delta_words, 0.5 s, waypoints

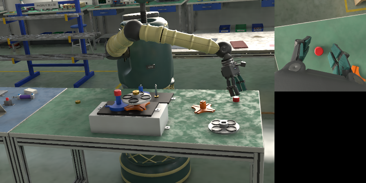R 470 662 1696, 28 93 -26, -68 0 -73, 65. Base. Camera 721, -3 34 94, 100 9 0

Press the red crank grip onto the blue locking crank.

R left 2 down 29 near 3 B500500500
